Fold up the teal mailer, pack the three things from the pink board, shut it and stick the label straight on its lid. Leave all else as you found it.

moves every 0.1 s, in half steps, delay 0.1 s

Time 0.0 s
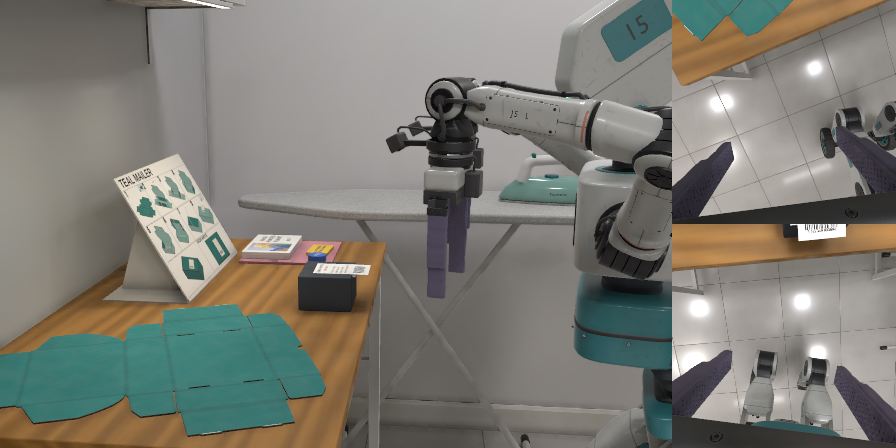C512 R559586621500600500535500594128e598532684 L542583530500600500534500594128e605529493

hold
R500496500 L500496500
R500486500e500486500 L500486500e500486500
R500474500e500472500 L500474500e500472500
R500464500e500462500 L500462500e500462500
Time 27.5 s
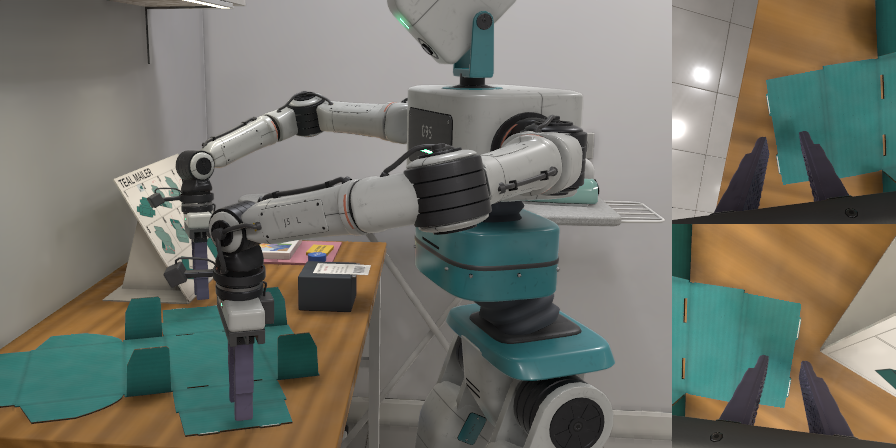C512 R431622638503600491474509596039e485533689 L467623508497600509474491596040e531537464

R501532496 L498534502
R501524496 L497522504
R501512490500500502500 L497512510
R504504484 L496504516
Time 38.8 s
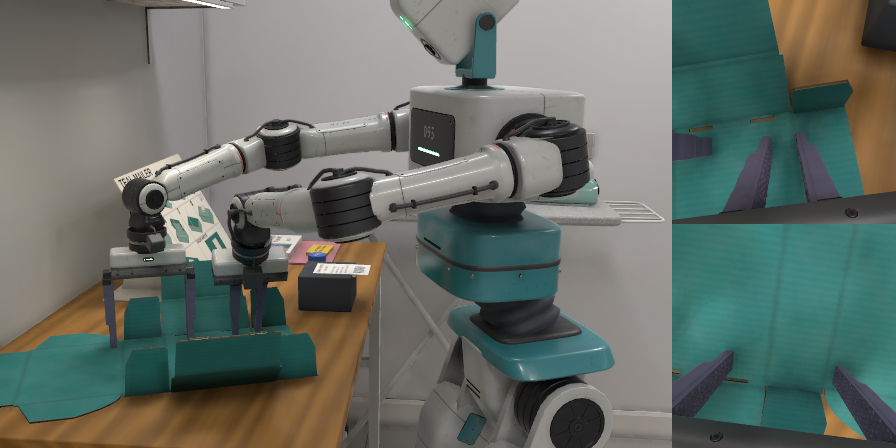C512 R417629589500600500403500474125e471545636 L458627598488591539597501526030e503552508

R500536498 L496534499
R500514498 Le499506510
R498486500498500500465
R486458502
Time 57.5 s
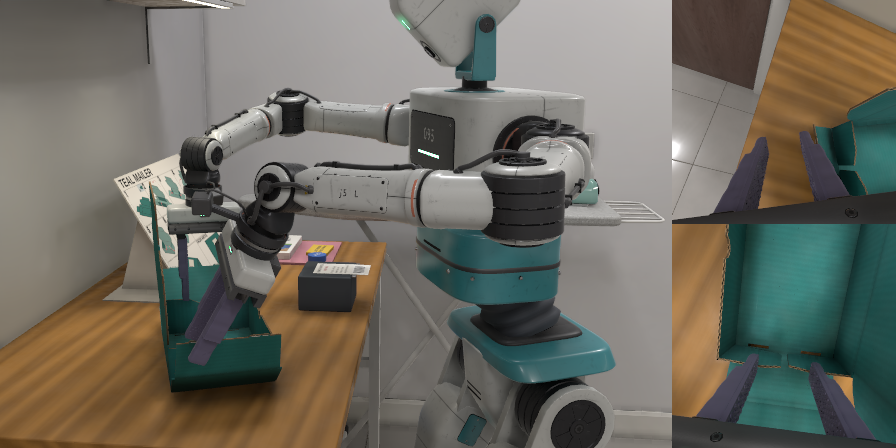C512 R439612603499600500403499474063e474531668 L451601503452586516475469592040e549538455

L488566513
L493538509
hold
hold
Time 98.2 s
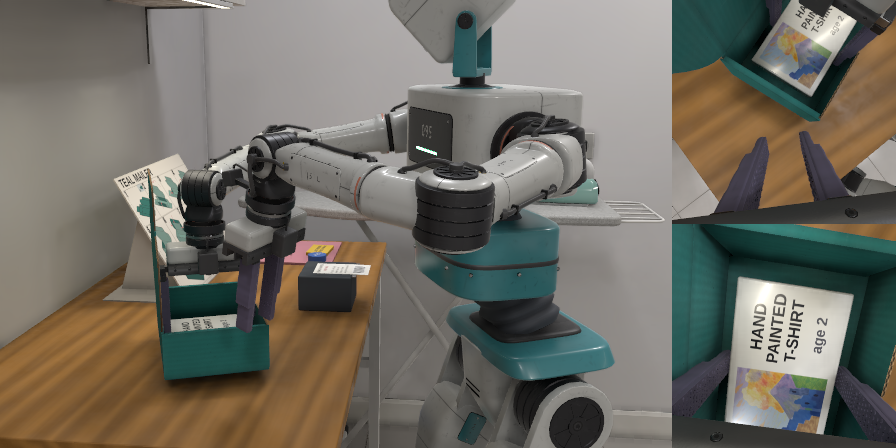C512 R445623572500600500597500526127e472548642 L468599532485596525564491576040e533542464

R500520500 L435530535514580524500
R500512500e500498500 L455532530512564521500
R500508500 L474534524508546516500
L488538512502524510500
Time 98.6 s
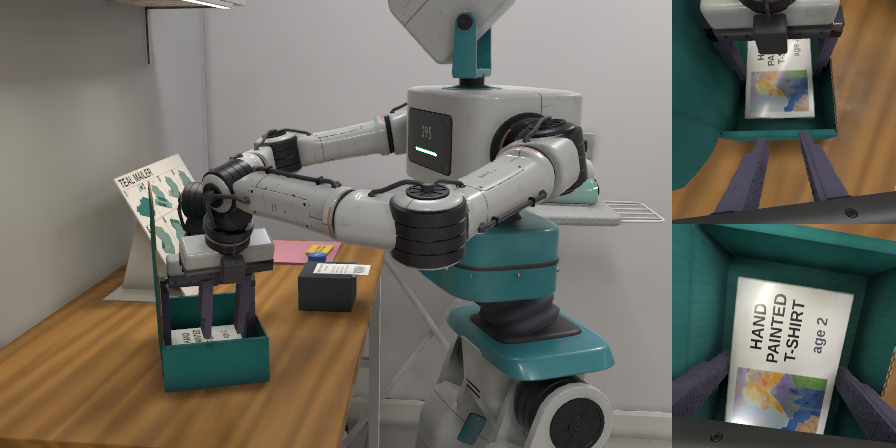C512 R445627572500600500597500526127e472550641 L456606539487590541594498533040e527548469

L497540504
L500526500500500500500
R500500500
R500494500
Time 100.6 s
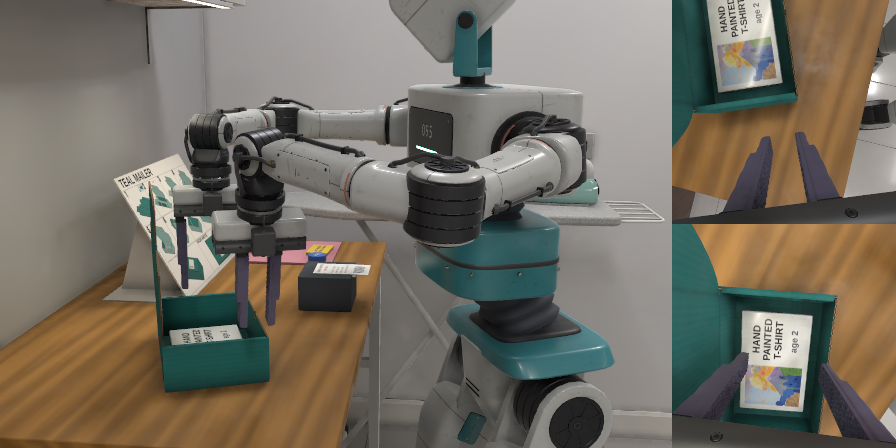C512 R447600585499600500599501517080e471535653 L474598528494598517597501526030e530541465

R481502622501520497500 L564480458472500491500
R473502624501520497500 L535490477
R474502623502520499500 L512496492496500495500
R496502617502520499500
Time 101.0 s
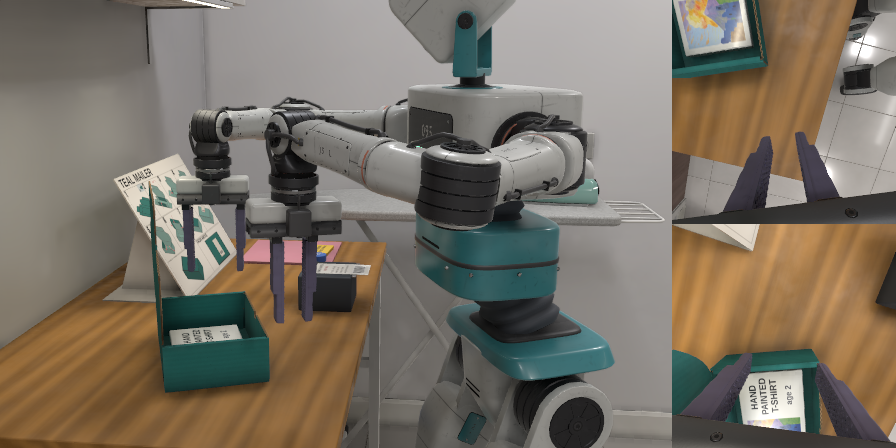C512 R443600612500600499600500501080e477537676 L485594521498600501597501526030e534535463

R522500611500520500500 L500500500
R547500608500520500500
R565500604502520499500
R575502602502520499500
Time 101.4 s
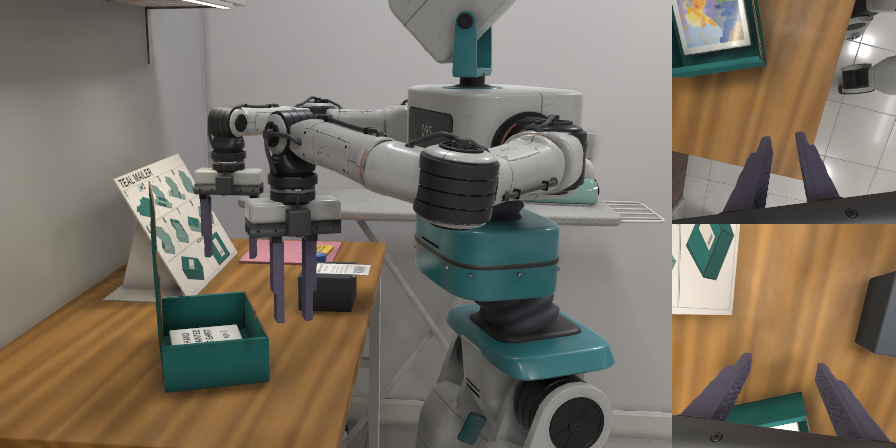C512 R449600636499600499599501486080e490538696 L485594521499600500597501526030e533535463

R577502601502520499500
R575502602501520497500
R575500602501522497500
R575500602501520497500
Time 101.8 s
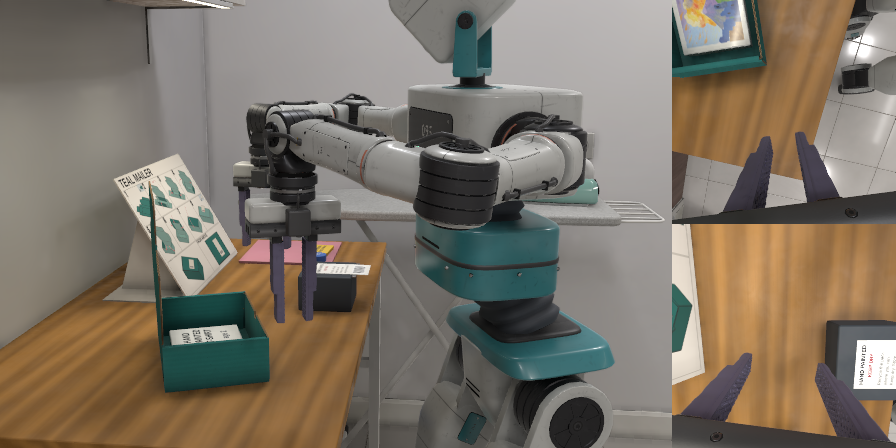C512 R466600658499600500596501471080e512537713 L485594521499600501597500526030e533535463

R575502602499520498500e631494537
R575502602499520498500e634498525
R576500603502520499500e636500511
R576500603502520499500e632498497
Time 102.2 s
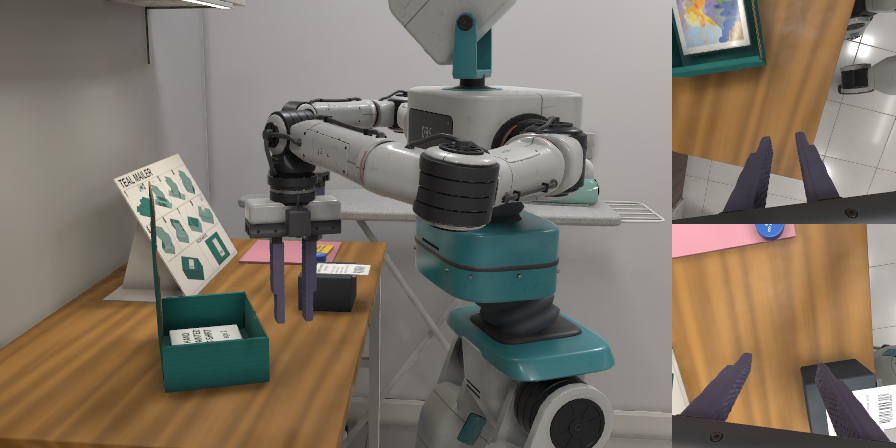C512 R482600680499600499590500457080e542535722 L485594521499600501597500526030e533536463

R576502603501520497500e622498486
R575502602501520497500e613496477
R575502602502520499500e601496470
R576500603502520499500e590500466
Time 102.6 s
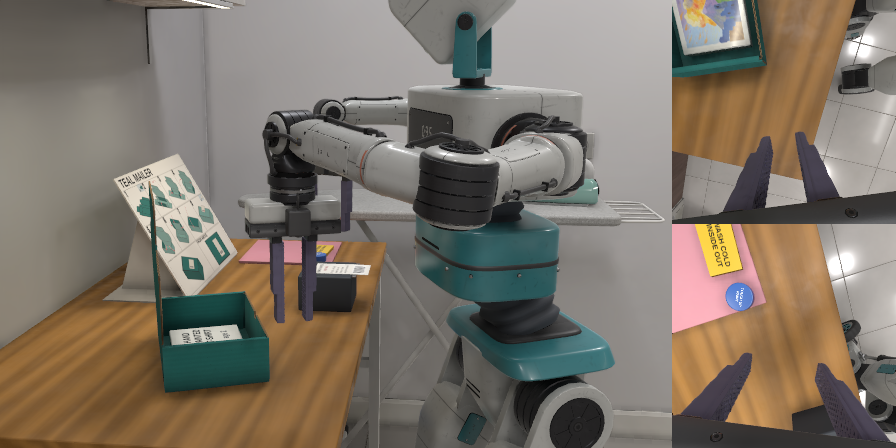C512 R501601706500600499582500442080e575535717 L485594521499600501597500526030e533536463

R574500604502522499500e577500466
R573500603502522499500e566500466
R575500602502520499500e548498471
R575502602502520499500e539498475 Le500496500
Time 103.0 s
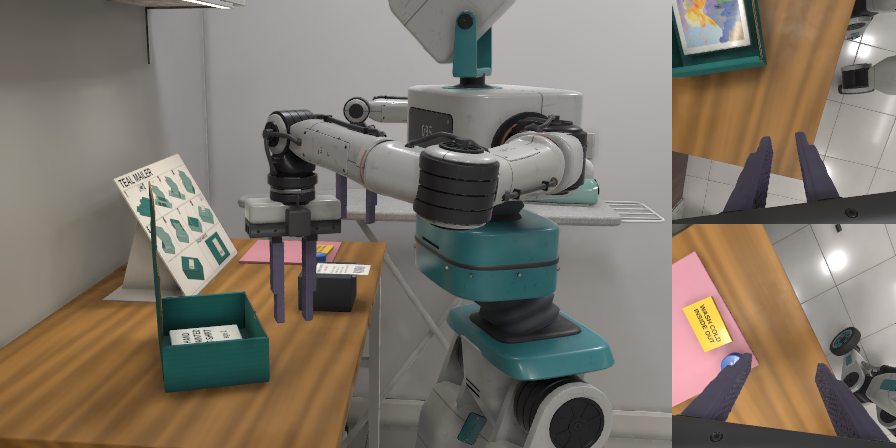C512 R517601728500600499572500430080e590535710 L485594521499600500597501526030e533536463

R573500603502520499500e529500482
R573500603502520499500
R570504602502520499500
R552516604502520499500
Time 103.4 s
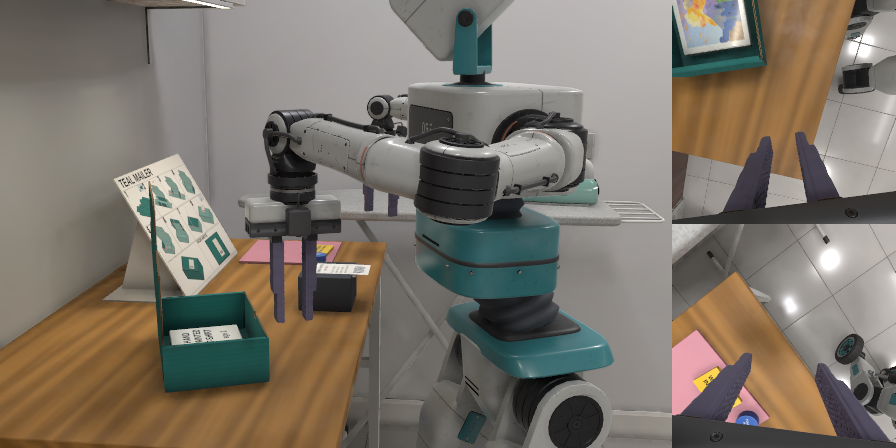C512 R531601747499600499562500421080e594535707 L485594521499600500597501526030e533534463

R527526603502518499500
R503532585502516499500
R489530561502512499500
R487516533504506498500
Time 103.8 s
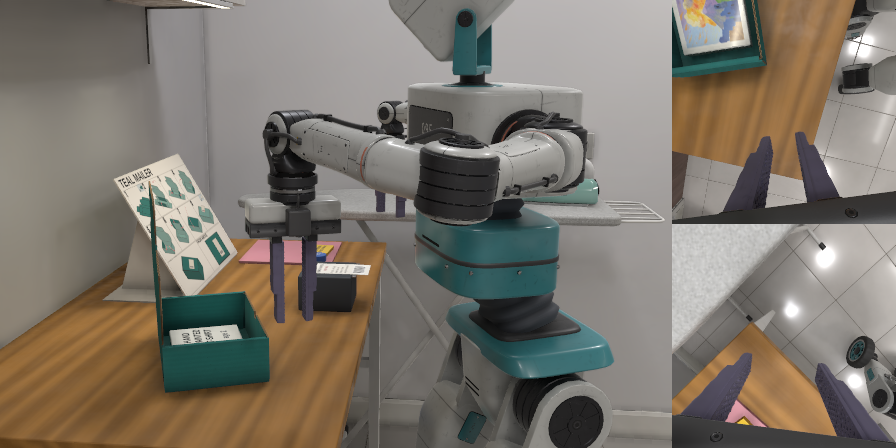C512 R537607767499600499551499414080e588536711 L485594521499600500597501526030e533534463

hold
R498500501
hold
R495502498500498500500
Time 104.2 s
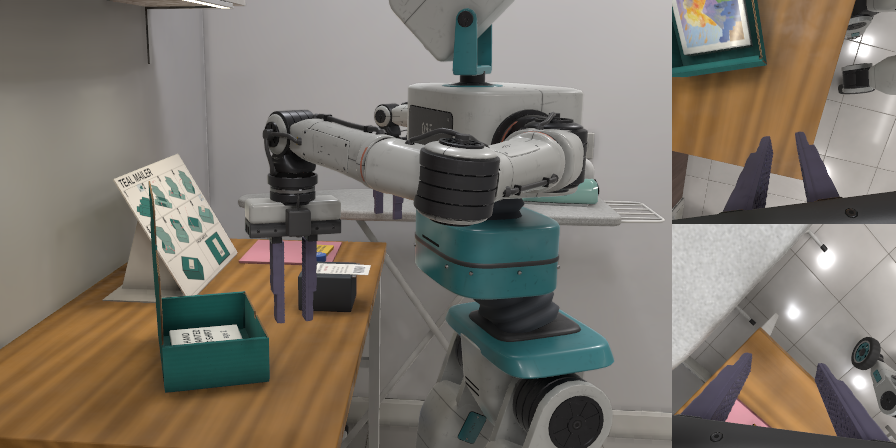C512 R535608770500600500550500413080e584537713 L485594521499600500597501526030e533534463

R476502491500488500500
R454504482500476500500
R426506471500462500500
R407508462500450500500
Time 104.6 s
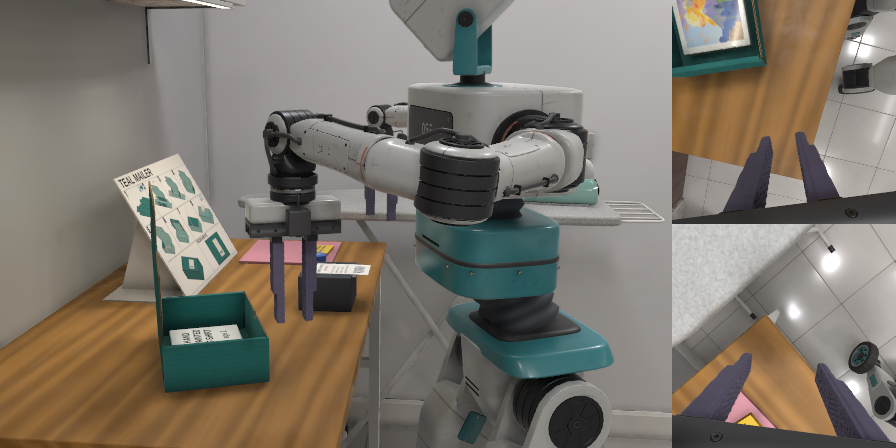C512 R529609767500600500560500420080e583537714 L485594521499600500597501526030e533534463

R397508460500446500500
R397508460500444500500
R399508460498444501500
R403508460498448501500e439506516
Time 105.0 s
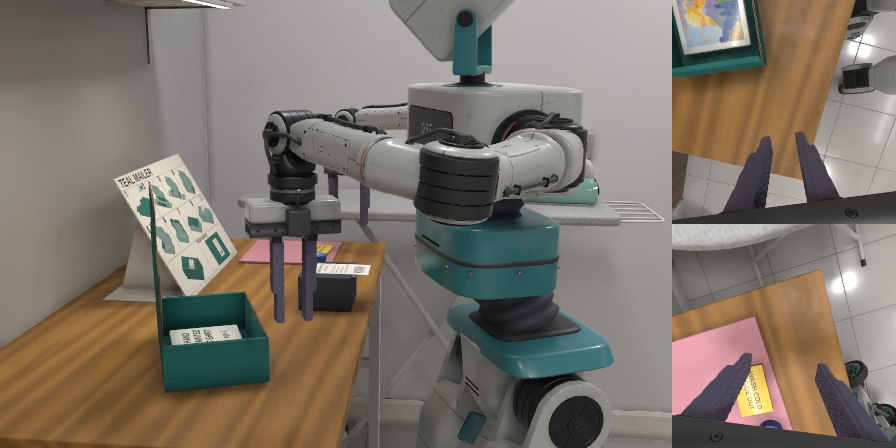C512 R504611757500600500590500456080e568536719 L485594521499600500597501526030e533534463

R420508467501458502500e446508512 Le499506498
R442504476501470502500
R470500488500484500500
R492502497500494500500
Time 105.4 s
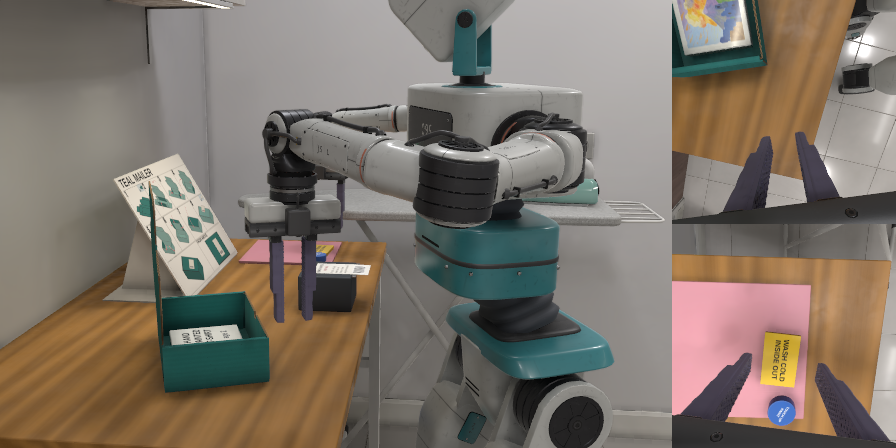C512 R491612752500600500598500478080e560537721 L485594521499600500597501526030e533535463

hold
R500500500
R499502498
R499520494
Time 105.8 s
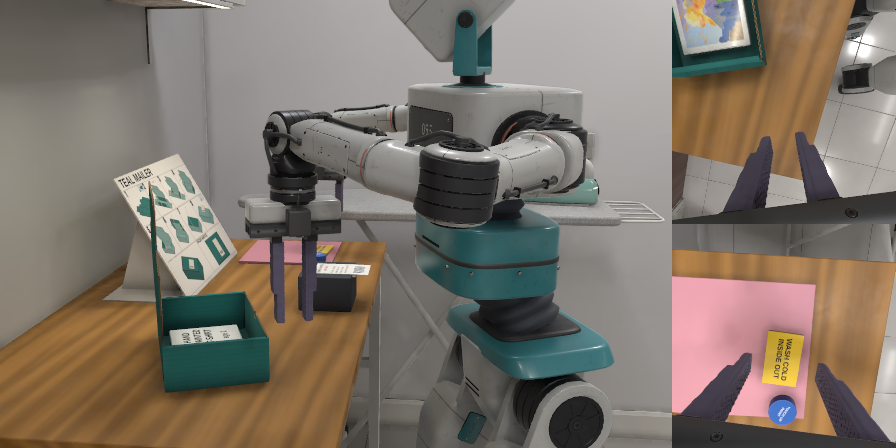C512 R491612752500600500598500479080e559537721 L485594521499600500597501526030e533535463

R500540491
R499550489500498500500
R498550490
R499544494
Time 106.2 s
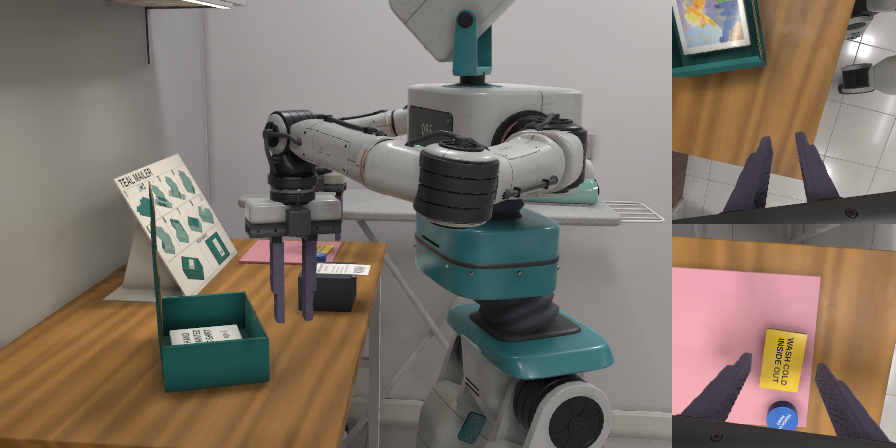C512 R490620750500600500598500480080e558538721 L485594521499600500597501526030e533535463

R501538497
R500522500
hold
R500500500
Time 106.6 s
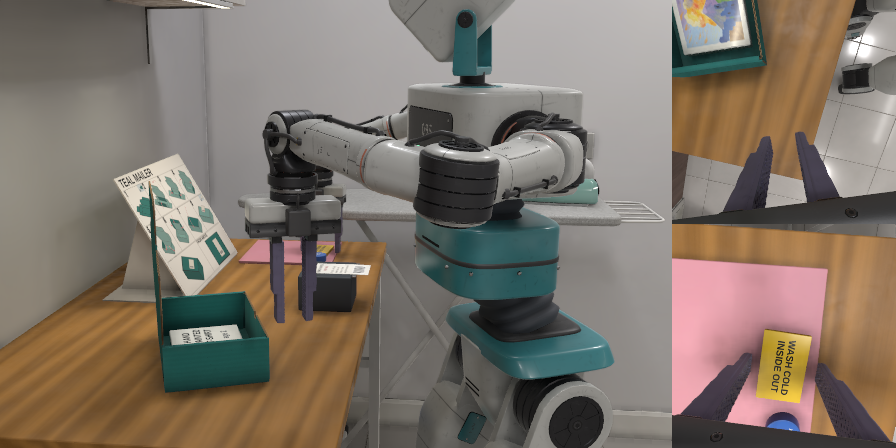C512 R490627749500600500598500480080e557538721 L485594521499600500597501526030e533535463

R500500500500500500497
hold
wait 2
R500500500500500500497
hold
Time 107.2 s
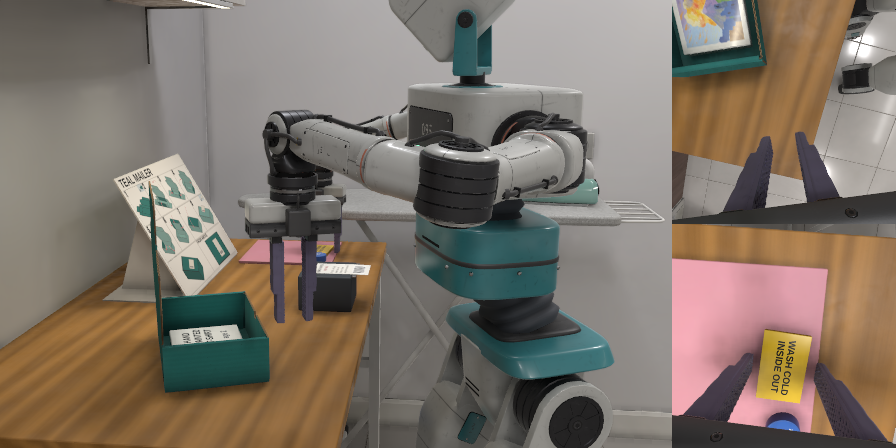C512 R490627749500600500598500480074e557538721 L485594521499600500597501526030e533535463

R500500500500500500497
hold
R500500500500500500497
hold
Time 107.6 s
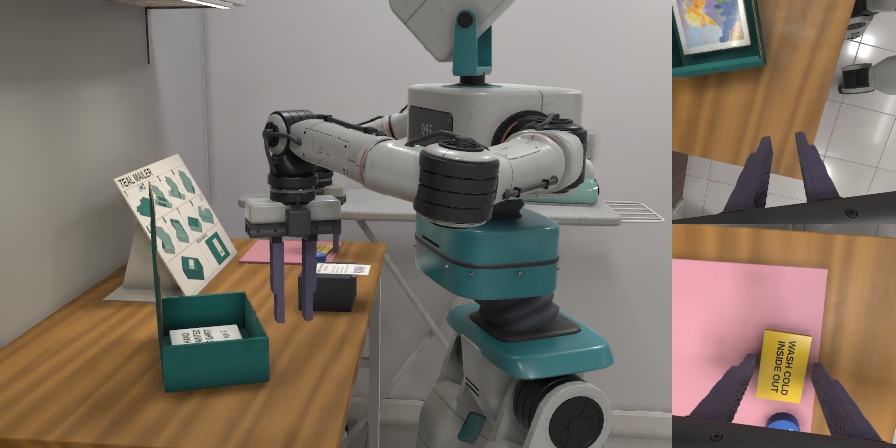C512 R490627749500600500598500480068e557538721 L485594521499600500597501526030e533535463

R500500500500500500497
hold
R500500500500500500497
hold
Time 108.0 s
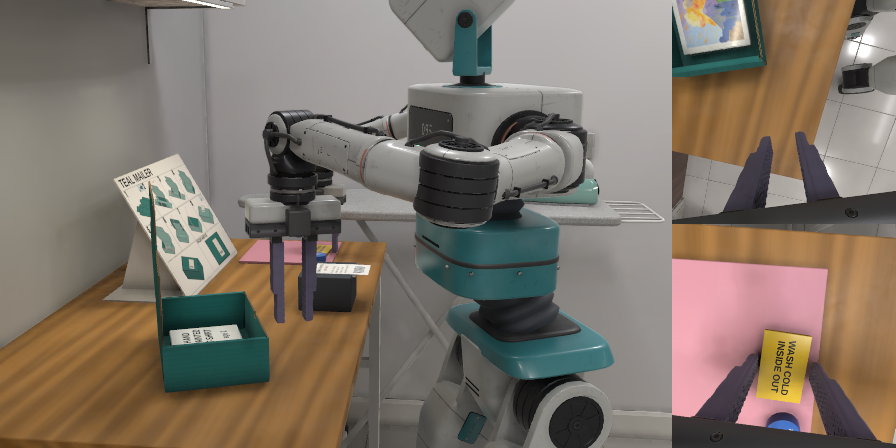C512 R490627749500600500598500480062e557538721 L485594521499600500597501526030e533535463

R500500500500500500497
hold
R500500500500500500497
hold
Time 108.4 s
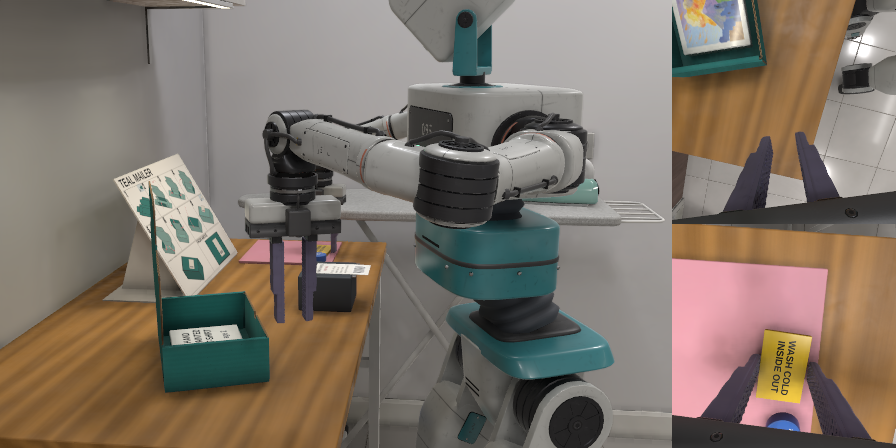C512 R490627749500600500598500480056e557538721 L485594521499600500597501526030e533535463

R500500500500500500497
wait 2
R500500500500500500496
R500500500500500500509
hold
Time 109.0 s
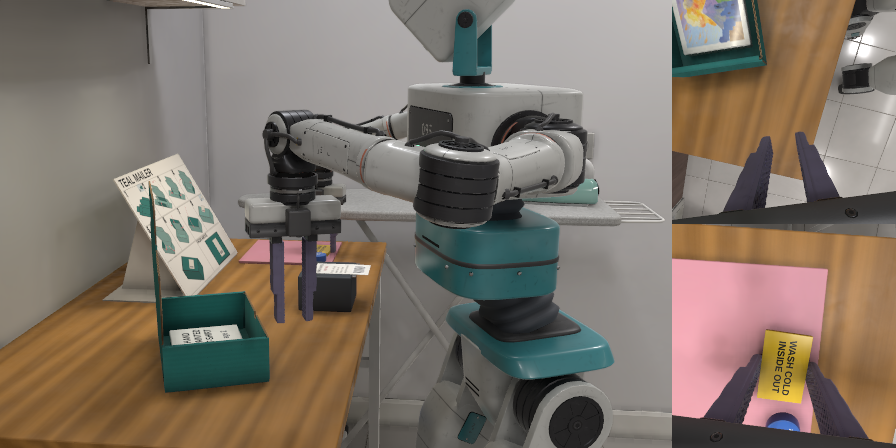C512 R490627749500600500598500480055e557538721 L485594521499600500597501526030e533535463

hold
hold
hold
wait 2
R500474500
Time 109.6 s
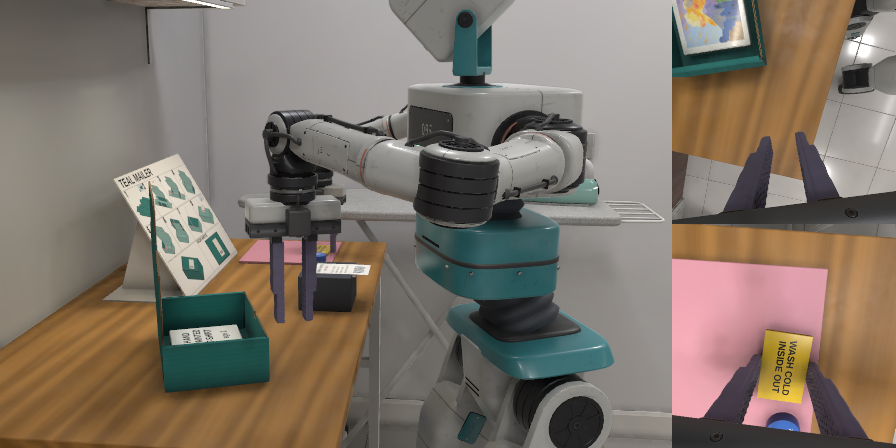C512 R490627749500600500598500480056e557538721 L485594521499600500597501526030e533535463

R500444496500498500500e519500498
R506420480500488500500e529500495 Le501492502
R512408461500478500500
R517414439500470500500
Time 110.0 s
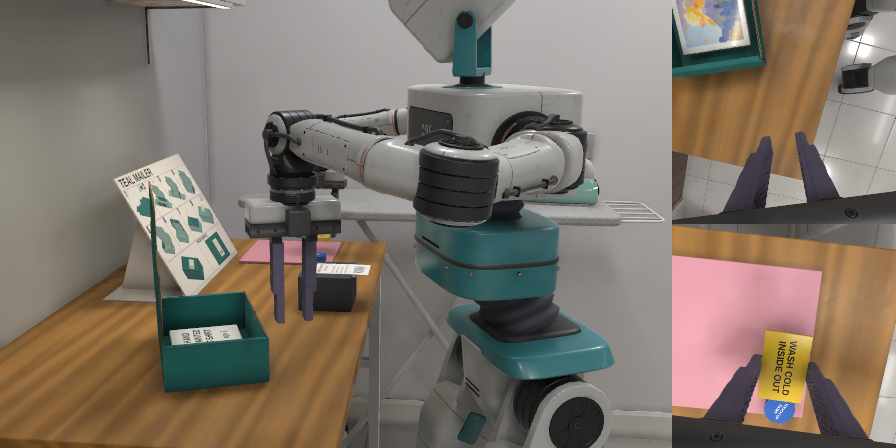C512 R491611745499600501599501488056e563537721 L485594521499600500597501526030e533534463

R524432415499466498500
R527460399497464499500e541498489
R531482388497464499500e539504488
R531496383497464499500e534506488
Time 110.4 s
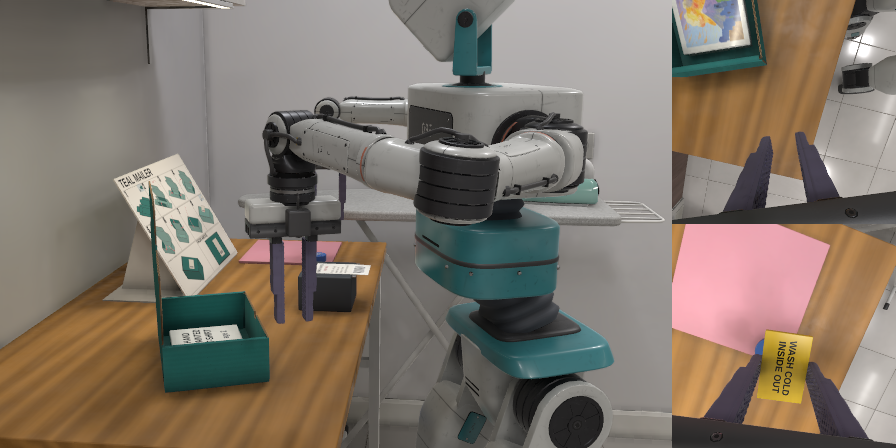C512 R496601728499600501599501511056e570536719 L485594521499600500597500526030e533534463

R531500379497464499500e524502491
R531502379497464499500e516502492
R533502378497464499500e506502495
R533500378497464499500e500502500
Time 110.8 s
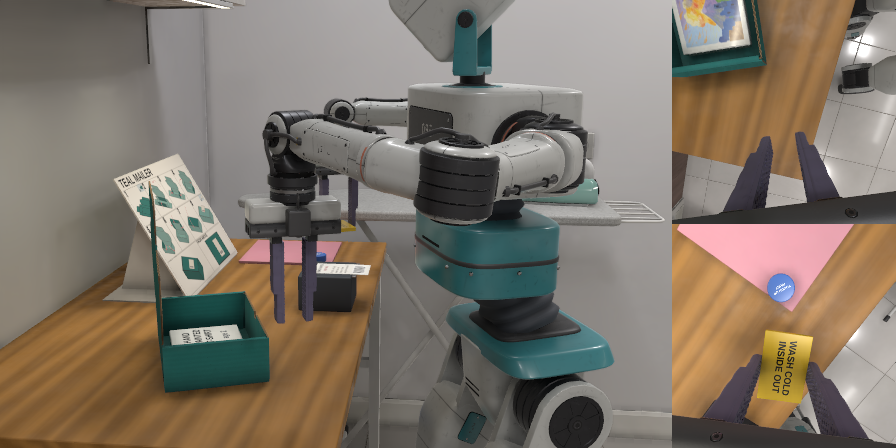C512 R503601702499600501593500537056e576537717 L485594521499600500597501526030e533534463

R529502389496466497500e486498507
R516502431496478497500e484498508
R505502473e495502504
hold
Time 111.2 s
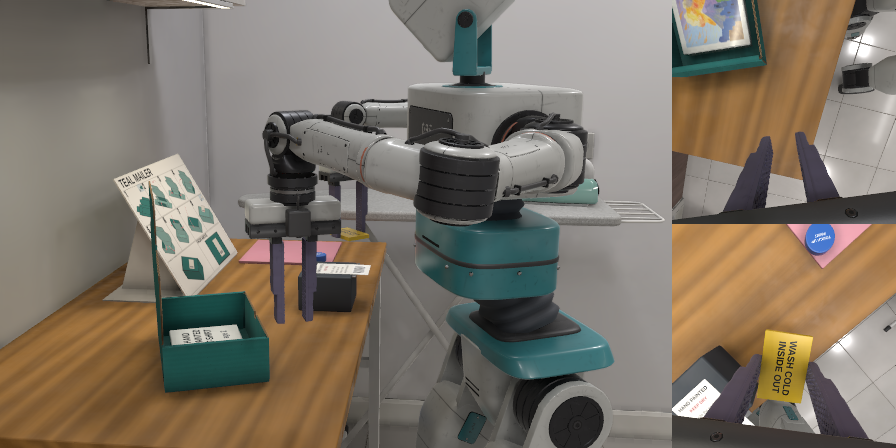C512 R507601684500600501584499555056e575536717 L485594521499600500597500526030e533534463

R500500500
hold
hold
R482500482500494500500
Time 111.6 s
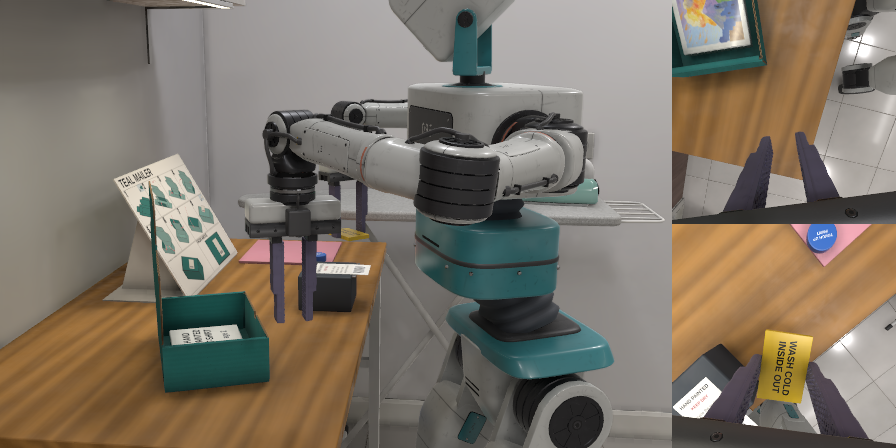C512 R508601684500600500584500555056e574537717 L485594521499600500597501526030e533534463

R463500460500484500500
R441500437500476500500
R425500422498470501500
R420500416498466501500
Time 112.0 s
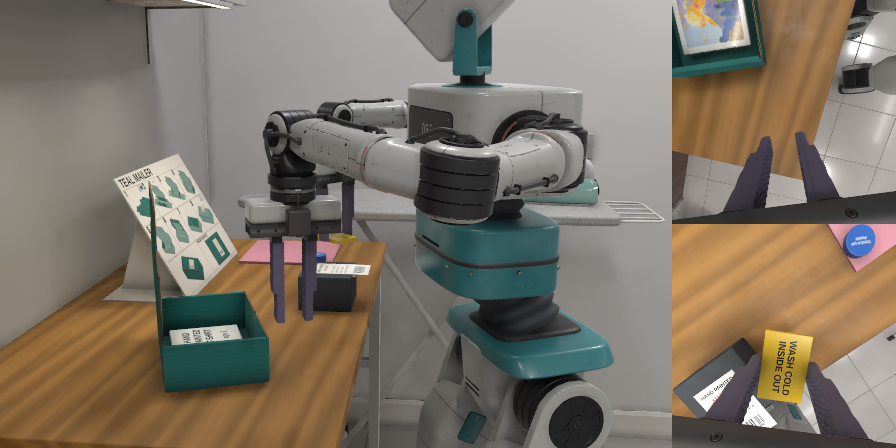C512 R498601674501600500576499565056e560536721 L485594521499600500596501526030e533534463

R419500414498466501500
R419500412499466503500
R419500412499466503500
R419500414499466503500
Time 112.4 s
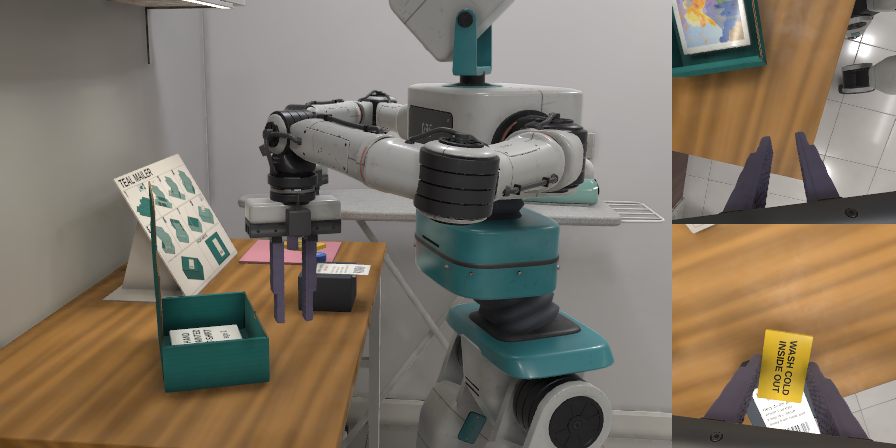C512 R480601655501600500556500583056e526535719 L485594521499600500597501526030e533534463

R421500413498466501500
R425500412499464503500
R429500407499464503500
R441500400499466503500
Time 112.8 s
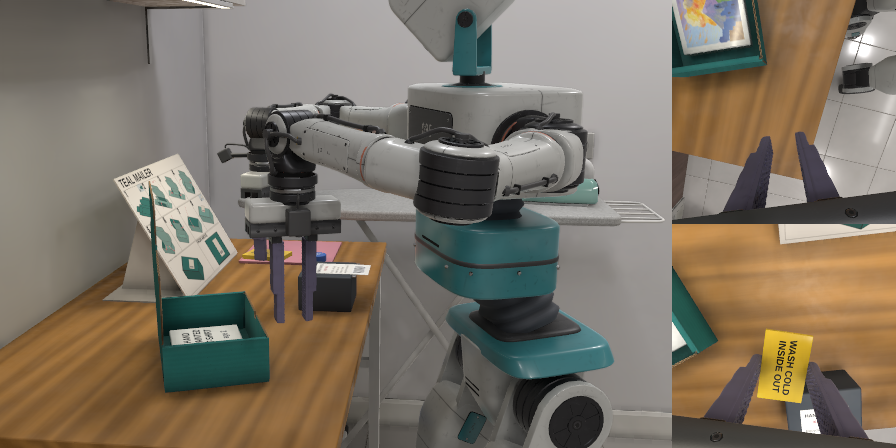C512 R464601636501600500533500594056e500536705 L485594521499600500597501526030e533534463

R454502394499466503500
R464502391499466503500
R467502389498466501500
R466502388498466501500
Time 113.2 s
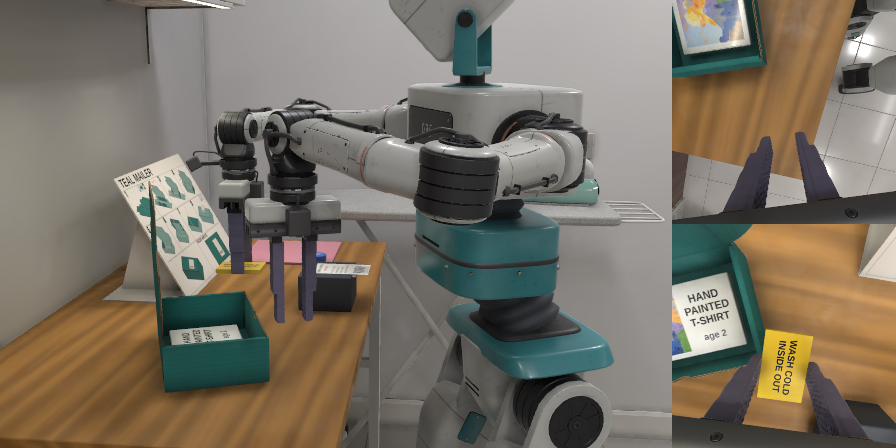C512 R454601612501600500508500600056e482538685 L485594521499600500597501526030e533534463

R466502388499466503500
R473504387499466503500
R479506386499468503500
R488508386499478503500e483468389
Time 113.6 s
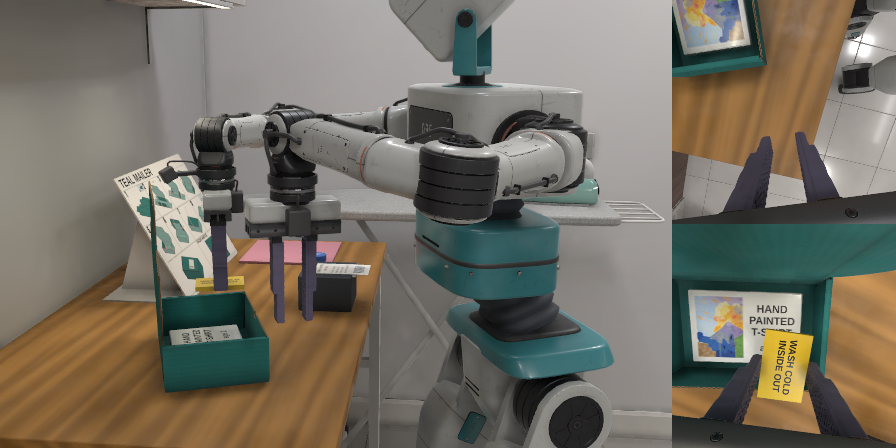C512 R448602587501600500483500598056e473539662 L485594521499600500597501526030e533534463

R496508389499488503500e491468393
R498504408e500488411
R502506435
R500502467498500501500
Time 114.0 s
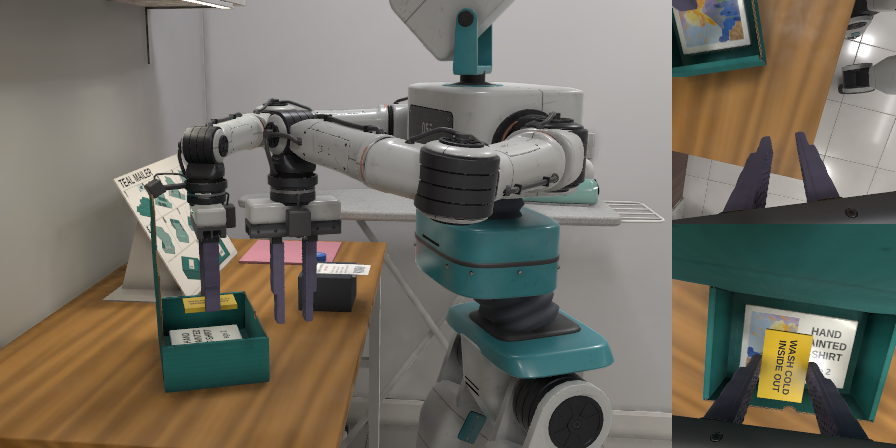C512 R447604566500600500474500597056e471535638 L485594521499600500597501526030e533534463

hold
hold
hold
R498520501
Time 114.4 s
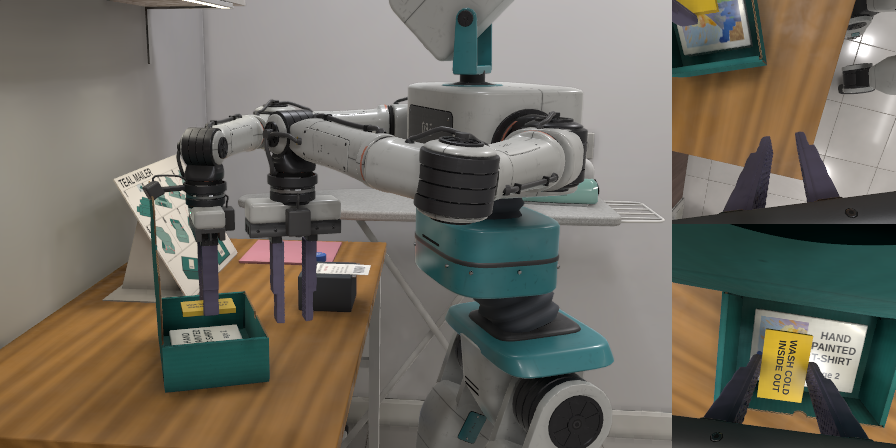C512 R447604563500600500474500597056e471535635 L485594521499600500597501526030e533534463

R496540500
R496548500
R497546499
R497544499
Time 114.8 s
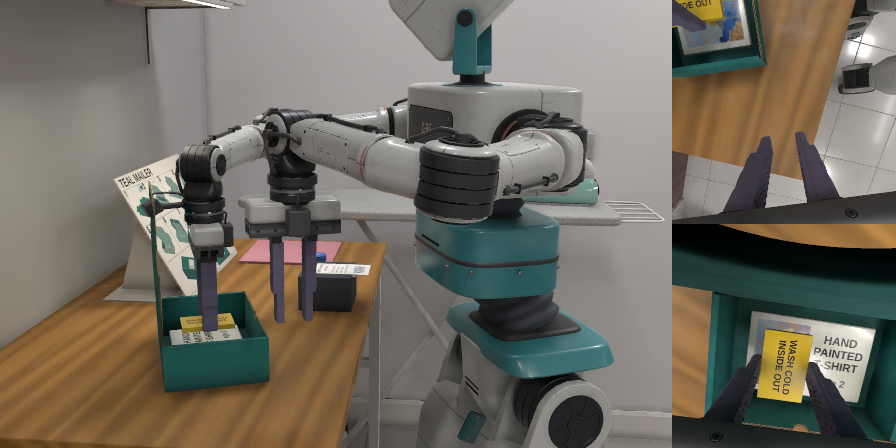C512 R447612563500600500474500597056e471539634 L485594521499600500597501526030e533534463

R497544499
R497540499
R498532501500500500516
R498518501
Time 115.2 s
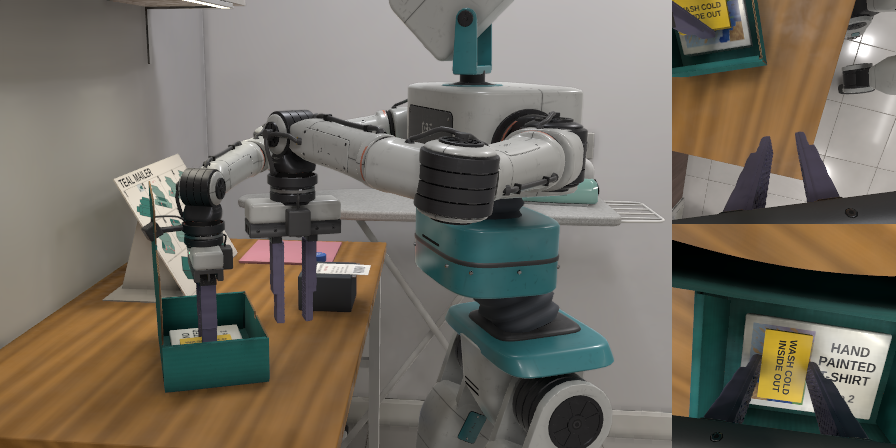C512 R446621563500600500474500597056e472544633 L485594521499600500597501526030e533534463

hold
hold
hold
hold
R500472500e497480504
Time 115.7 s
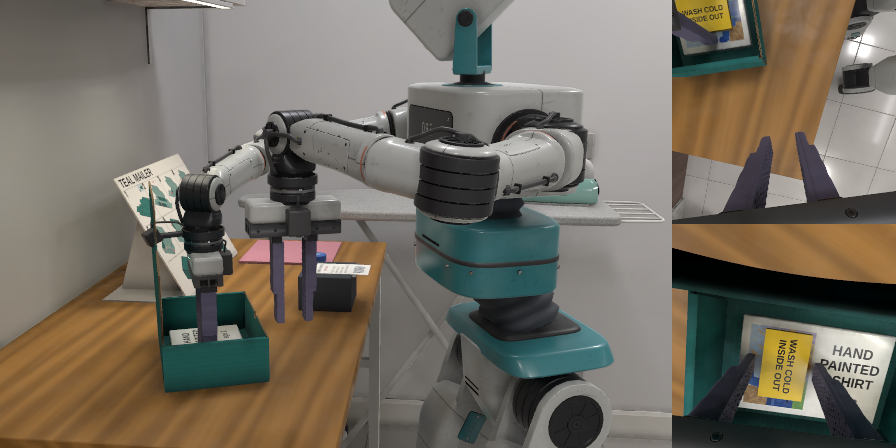C512 R446623563500600500474500597072e472545633 L485594521499600500597501526030e533534463

R500444500500502500500e495464504
R501416506500506500500e495458513
R502406519500514500500
R503424547500528500500
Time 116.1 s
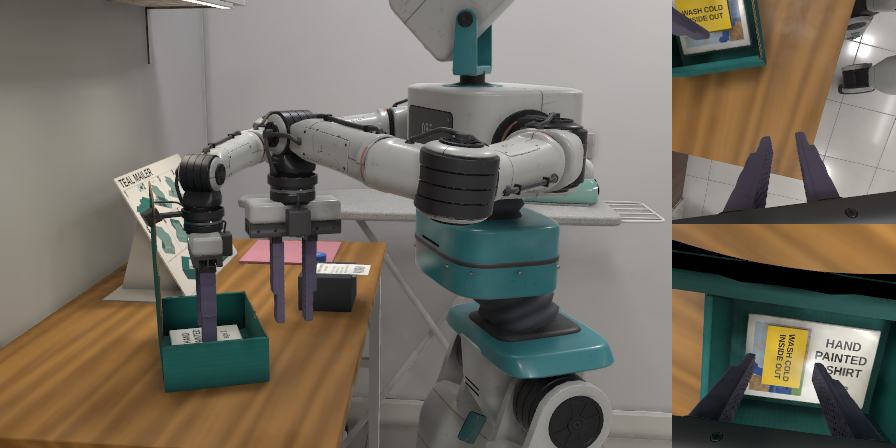C512 R446612563500600500476500597072e471539634 L485594521499600500597501526030e533534463

R505456580501542497500e498474579
R501482606501550497500e502486603
R499496618500550500500e510492610
R490500622500550500500
